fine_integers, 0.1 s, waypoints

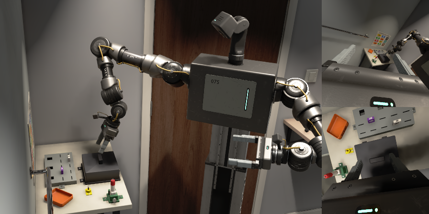R 211 -570 149, 26 -36 -90, -82 -58 0, 77. L 524 95 451, 6 -100 -7, -97 -8 23, 110. Base. Camera 1714 219 1108, -87 -28 -40, -33 94 5
21109,-57021,14867,25492,-13199,5972,7718,52403,9508,45136,14054,-10474,10552,11000,0,0,0

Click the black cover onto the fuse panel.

done
